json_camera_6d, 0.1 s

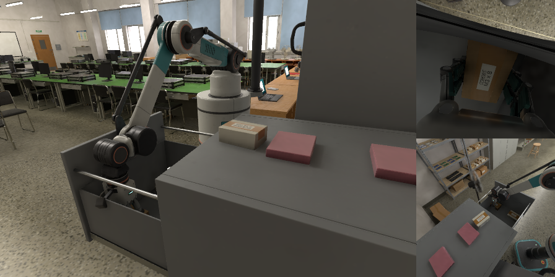R -260 271 766, 4 92 40, -88 -15 44, 79. Camera 569, -3 -92 -38
{"arm": {"position": [-0.260, 0.271, 0.766], "rotation": [-0.467, 0.369, -0.804, -0.883, -0.151, 0.444], "gripper": 0.079}}

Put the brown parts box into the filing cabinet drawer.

{"arm": {"position": [-0.260, 0.271, 0.766], "rotation": [-0.466, 0.368, -0.804, -0.884, -0.151, 0.443], "gripper": 0.094}}
